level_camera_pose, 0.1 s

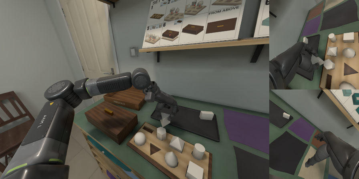R 464 145 22, 0 100 0, 56 0 83, 96, tips 15 -12 123, 21 106 124, 4 106 125, -13 107 122, -28 104 102. L 117 306 321, 0 100 2, -100 0 -1, 27, tips 14 -20 124, 25 -57 126, 6 -68 125, -10 -43 56, -22 -42 51. Base. Head 34 17. Camera 428, -4 43 90, 100 10 0
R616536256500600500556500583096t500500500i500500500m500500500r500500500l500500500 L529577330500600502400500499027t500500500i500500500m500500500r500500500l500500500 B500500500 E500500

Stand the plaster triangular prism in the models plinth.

L524577324500600502400500502013t503486497i498508497m500506498l501501501
